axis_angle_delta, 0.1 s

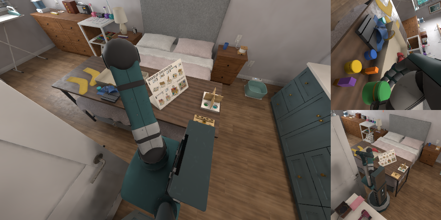R 410 -398 990, -14 -38 -91, 94 -33 0, 38, tips 15 19 125, 21 72 125, 4 72 126. Base. Head -70 55. Camera -35 105 1648, 20 -54 -82, -94 -34 0

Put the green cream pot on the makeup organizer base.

position: 0.0 0.1 0.0; rotation: -0.85 0.22 -0.48 0.1; gripper: 2.3; thumb: 0.1 1.0 -0.1; index: 0.0 -0.6 -0.1; middle: 0.0 -0.3 -0.1
base: -5.1 -0.2 4.0
head: 0.1 0.0
